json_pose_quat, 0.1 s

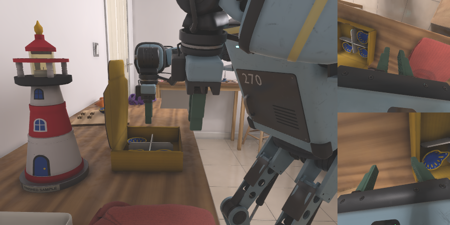R 455 -164 74, 1 0 -100, 31 95 0, 76. L 475 242 178, -8 -25 -96, 32 91 -26, 20. Base. Camera 651 587 287, -33 -91 -25, -94 34 1
{"right": {"position": [0.455, -0.164, 0.074], "rotation": [0.002, 0.155, 0.988, 0.001], "gripper": 0.076}, "left": {"position": [0.475, 0.242, 0.178], "rotation": [0.019, -0.167, -0.977, 0.132], "gripper": 0.020}, "base": [0.000, 0.000, 0.000]}

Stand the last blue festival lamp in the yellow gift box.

{"right": {"position": [0.465, -0.209, 0.074], "rotation": [0.002, 0.077, 0.997, 0.000]}}
